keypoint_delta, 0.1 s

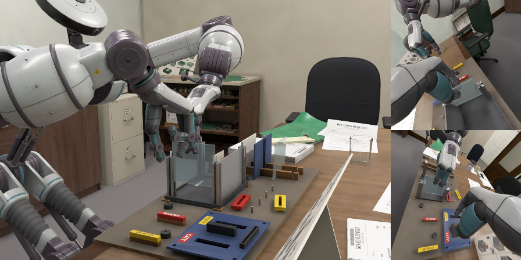R -58 258 963, -1 100 0, 81 1 59, 17, tips 22 32 153, 23 84 155, 9 54 92. L -11 298 1163, 0 100 -5, 40 4 91, 1, tips 21 -46 153, 34 -66 155, 9 -68 154. Base. Camera 1223, 0 21 98, 100 1 0

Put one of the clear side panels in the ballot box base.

R500500500497500497504500503t500500500i500500500m500500500 L500526500498499496502499504t501495499i499503499m500501498 B500500500
